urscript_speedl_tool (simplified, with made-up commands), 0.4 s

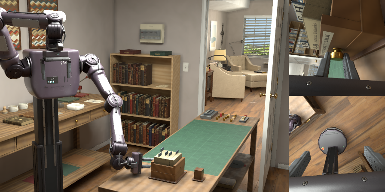R -414 234 1668, 0 100 0, -84 0 -55, 110. L 55 742 1866, 93 12 35, -7 99 -15, 24. Base. Camera 1650, 0 19 98, 100 -1 0

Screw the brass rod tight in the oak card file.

right: speedl(in_tool([0.000, 0.001, 0.000, 0.00, 0.00, 0.00]), a=5)
right: rq_move(0)
left: speedl(in_tool([0.000, 0.000, 0.000, 0.01, 0.01, -0.01]), a=5)
left: rq_move(164)
set_base([0.000, 0.000, -0.002])
